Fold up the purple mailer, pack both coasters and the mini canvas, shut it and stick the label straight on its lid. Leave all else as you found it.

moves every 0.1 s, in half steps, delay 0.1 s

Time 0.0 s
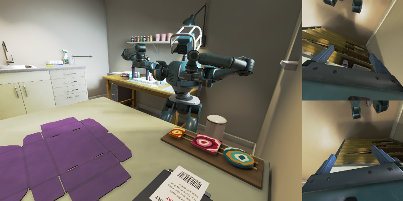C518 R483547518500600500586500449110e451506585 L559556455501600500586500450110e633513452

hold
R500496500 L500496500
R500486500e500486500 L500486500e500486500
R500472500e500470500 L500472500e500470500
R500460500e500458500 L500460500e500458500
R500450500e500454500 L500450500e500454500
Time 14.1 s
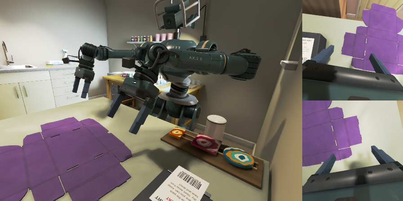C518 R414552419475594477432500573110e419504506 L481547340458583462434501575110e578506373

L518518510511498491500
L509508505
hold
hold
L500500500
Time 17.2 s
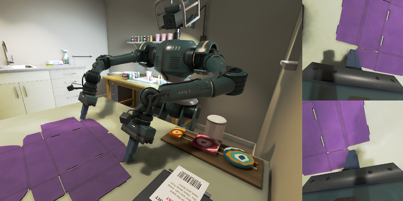C518 R416583417475594477432500574000e421519503 L483583345471591472432501573000e572520375

R504488495 L497486503
R506474494 L494472504
R509464492 L491464508
R512464489e499478491 L489466513
R513470487 L487472513
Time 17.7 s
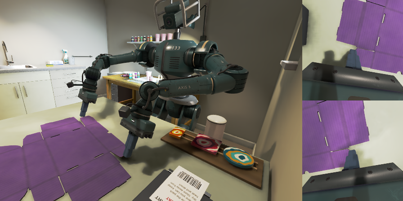C518 R416578416475594478432499574000e421517503 L483578346471592472432501573000e572518375

R510478489 L490480511
R502504501 L497504501
R492526510 L507528492
R490542511 L510544489
R491542508 L509542492
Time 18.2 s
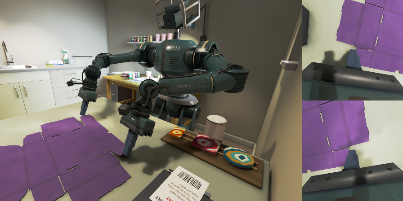C518 R416579416475594477432500574000e421517503 L483580345471592472432501573000e572519375

R497526501 L503526499
R503508497 L497508503
R508488494 L493490508
R509478492 L492478510
R513468487 L487468513
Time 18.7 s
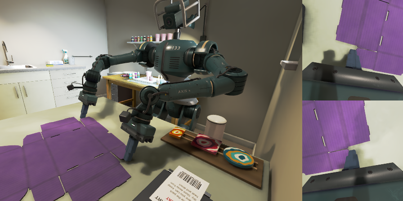C518 R416581416475594477432500574000e421518503 L483582346471592472432501573000e572520375

R516468484 L484466516
R519468481 L481468519
R522472480 L478474522
R523478476 L475478525
R526486473 L473486529
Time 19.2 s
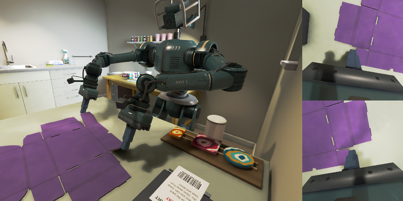C518 R419573413474594478433499574000e421515500 L480573349472591471431502573000e570517375

R532492467 L470494534
R536502462 L464502538e473494504
R533500465 L465500535
R533502465 L464500537
R533510465 L467512535
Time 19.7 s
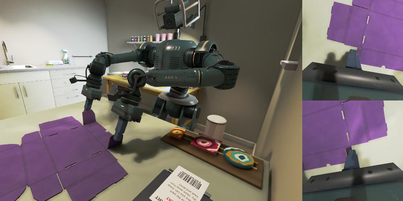C518 R427571405475594477432500574000e425514492 L472571357471591472432501573000e564515375

R530518466 L470520532
R526524473 L476532528
R521530475 L478544526
R515532480 L485554518
R511528487 L486532510
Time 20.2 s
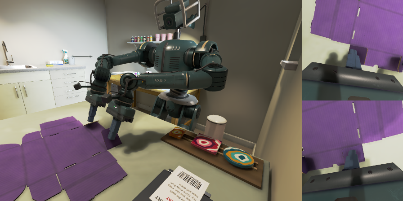C518 R434577397475594477432500574000e430517483 L465577365471592472432501573000e557518378

R506522494e507504492 L494524506
R503518497 L497518503
R501512498 L499512502
R501502498 L500502500
R500472500 L500488500
